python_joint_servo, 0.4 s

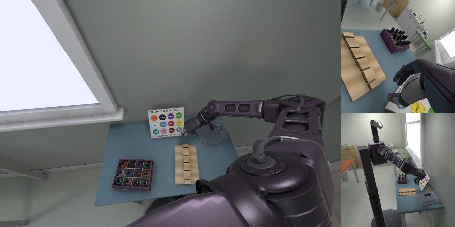R joints 39 74 -76 98 117 -39 -90, 360 -272 106, 8 3 -100, 12 99 4, 23, tips 13 21 105, 20 57 105, 5 57 105, -8 34 56, -18 33 50. Torso joints 806. Base. Camera 116 -37 719, 54 -27 -80, -46 -89 0
arm.servo_j([0.673, 1.286, -1.330, 1.708, 2.050, -0.689, -1.562])
arm.gripper.move(0.023)
arm.move_thumb(0.013, 0.021, 0.105)
arm.move_index(0.020, 0.057, 0.105)
arm.move_middle(0.005, 0.057, 0.105)
arm.move_ring(-0.008, 0.034, 0.056)
arm.move_little(-0.018, 0.033, 0.050)
torso.move(0.806)
base.move(0.000, 0.000, 0.000)

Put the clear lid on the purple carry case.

arm.servo_j([0.641, 1.295, -1.241, 1.353, 2.278, -0.933, -1.807])
arm.move_thumb(0.013, 0.022, 0.105)
arm.move_ring(-0.008, 0.034, 0.055)
